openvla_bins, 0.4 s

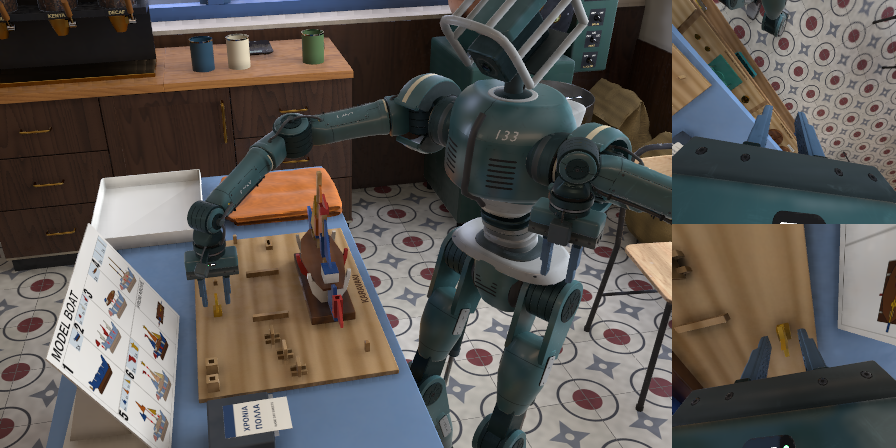R -267 167 1503, 1 87 50, -98 11 -16, 38. L 382 81 1161, 2 86 50, 83 27 -49, 32. Base. Camera 1809, -1 -87 -50

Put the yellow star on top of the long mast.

129 146 138 128 128 129 89 128 128 128 128 128 128 75 128 128 128
